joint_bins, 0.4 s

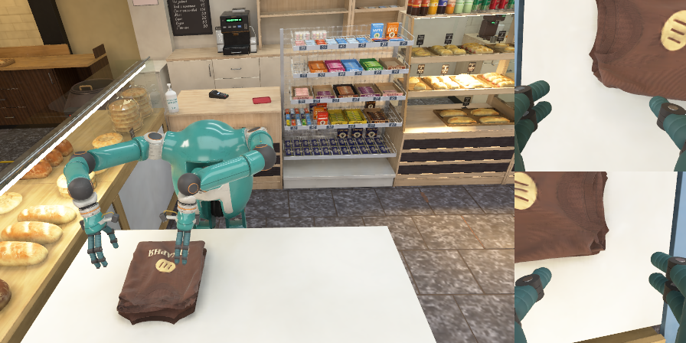R joints 94 65 -68 76 100 -82 30, 589 -260 1100, 25 19 -95, 96 3 26, 100, tips 0 -59 146, 12 58 147, -12 58 147. L joints 110 34 -81 67 -79 76 -119, 581 -10 1096, 25 -19 -95, -97 -9 -23, 100, tips 0 59 145, 12 -58 146, -12 -58 147. Torso joints 487. Base. Camera 1392 289 1910, -84 -4 -54, -1 100 -5

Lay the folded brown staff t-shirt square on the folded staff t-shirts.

135 138 136 134 141 112 132 202 128 128 128 128 128 128 128 128 128 135 142 134 140 145 134 128 202 128 128 128 128 128 128 128 128 128 128 128 128 128
